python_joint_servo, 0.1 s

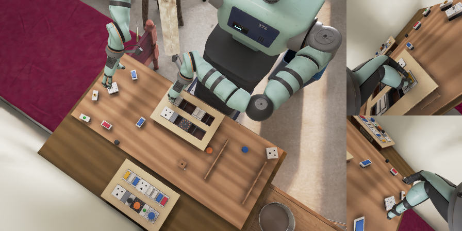R joints -40 138 29 106 96 -31 61, 505 -350 174, 0 0 -100, 100 0 0, 81, tips 13 -10 103, 18 89 104, 3 90 105. L joints 92 10 -81 95 83 -112 142, 421 -128 88, 1 -1 -100, -100 -1 -1, 1, tips 13 -30 104, 13 -49 105, 5 -37 63. Torso joints 256. Base. Camera 708 57 1107, -20 -13 -97, -55 83 0
right.servo_j([-0.690, 2.401, 0.511, 1.856, 1.672, -0.545, 1.057])
right.gripper.move(0.081)
right.move_thumb(0.013, -0.010, 0.103)
right.move_index(0.018, 0.089, 0.104)
right.move_middle(0.003, 0.090, 0.105)
left.servo_j([1.601, 0.182, -1.411, 1.654, 1.450, -1.961, 2.470])
left.gripper.move(0.001)
left.move_thumb(0.013, -0.030, 0.104)
left.move_index(0.013, -0.049, 0.105)
left.move_middle(0.005, -0.037, 0.063)
torso.move(0.256)
base.move(0.000, 0.000, 0.000)

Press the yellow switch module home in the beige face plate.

right.servo_j([-0.697, 2.404, 0.515, 1.844, 1.688, -0.543, 1.040])
left.servo_j([1.581, 0.169, -1.428, 1.632, 1.425, -1.942, 2.456])
left.gripper.move(0.003)
left.move_thumb(0.013, -0.027, 0.104)
left.move_index(0.013, -0.050, 0.106)
torso.move(0.255)
